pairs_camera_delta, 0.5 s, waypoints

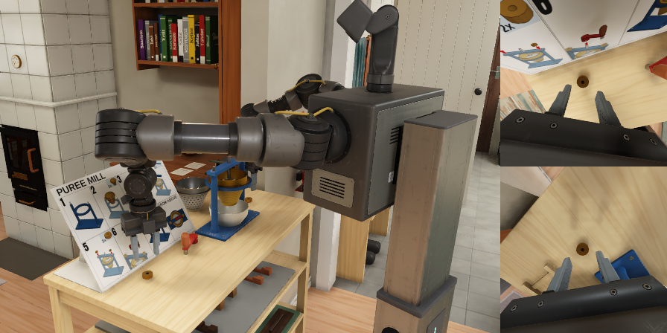R -3 75 1700, -1 95 32, 57 27 -78, 46. L -284 236 1183, -1 95 32, 86 -16 49, 46. Base. Camera 680, 1 -95 -32

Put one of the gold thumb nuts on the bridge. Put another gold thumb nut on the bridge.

R: position x=+0 y=-1 z=+1 rotation rx=+0.0 ry=+0.0 rz=+0.0 | L: position x=-1 y=+7 z=+2 rotation rx=+0.0 ry=-0.1 rz=+0.1 | base forward=+0 left=+0 turn_left=+0.0
